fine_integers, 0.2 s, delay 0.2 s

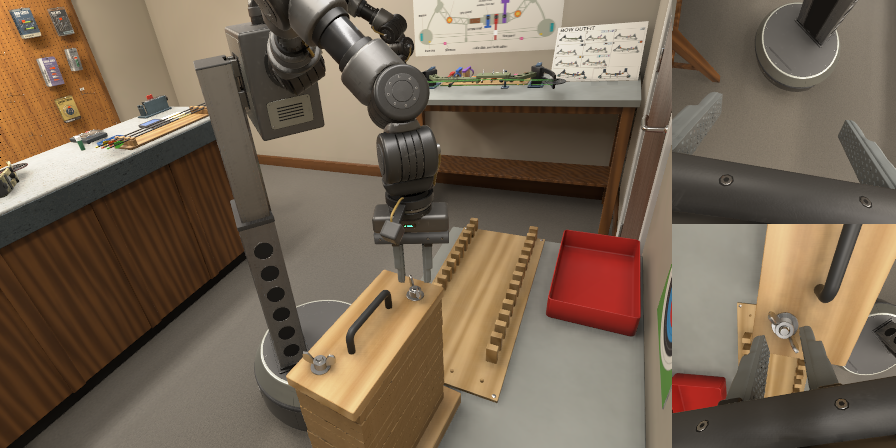R 88 -769 351, 0 0 -100, -87 50 0, 30. L 500 217 345, -44 -30 -85, -57 82 0, 110. Base. Camera -152 -1273 785, 20 84 -50, 94 -31 -14
8755,-76893,35127,15756,-27171,63,3000,49985,21749,34490,7687,-24792,2242,11000,0,0,0

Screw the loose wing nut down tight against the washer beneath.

8762,-76763,35047,15756,-27177,26,3000,50053,21604,34482,7692,-24789,2226,11000,2,0,0
